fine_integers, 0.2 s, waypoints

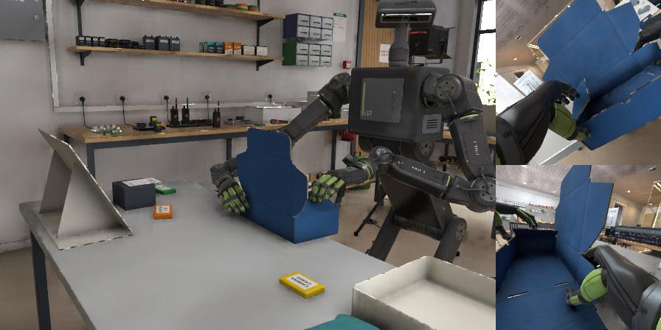R 549 -129 808, -13 73 -67, 64 58 51, 55, tips 19 14 121, 21 85 125, 4 84 125, -12 85 122, -28 87 109. L 447 99 864, 51 -6 -86, -86 9 -51, 72, tips 13 -4 125, 20 -90 125, 4 -92 125, -13 -89 122, -27 -90 109. Base. Camera 1286 893 1202, -57 -80 -20, -81 58 1
54912,-12943,80779,-8062,-24302,-10096,5523,1859,1435,12086,2097,8471,12533,381,8446,12538,-1248,8508,12178,-2763,8714,10918,44658,9938,86411,-18305,20286,-5656,7182,1270,-433,12485,1988,-9008,12537,404,-9222,12507,-1291,-8907,12174,-2731,-9036,10881,0,0,0

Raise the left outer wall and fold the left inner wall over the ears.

54578,-12890,79445,-7917,-24446,-10105,6642,-241,135,11886,2209,8160,12565,383,8465,12541,-1245,8527,12178,-2758,8733,10913,45086,9283,85673,-18386,21450,-3694,5633,1470,-933,12485,2088,-8708,12537,404,-9022,12507,-1291,-8758,12174,-2731,-8836,10881,0,3,1
